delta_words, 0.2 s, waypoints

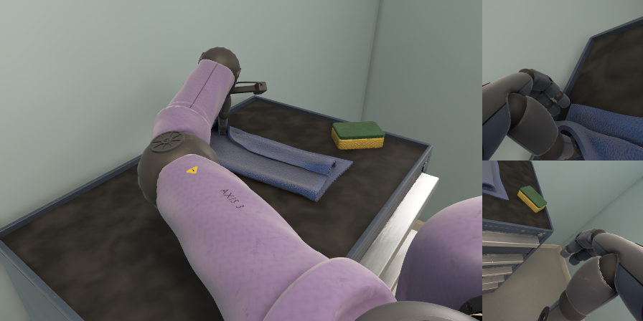R 441 246 426, 0 100 0, -11 0 99, 83, tips 17 -11 104, 26 92 107, 7 92 107. L -57 375 764, -4 99 13, 23 14 -96, 43, tips 17 -11 106, 26 -70 106, 7 -70 106. Camera 407, -1 53 85, 100 2 0

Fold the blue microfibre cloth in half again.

R left 1 tipaway 0 L up 8 tipaway 0 close 1t500500500i500500500m500500500
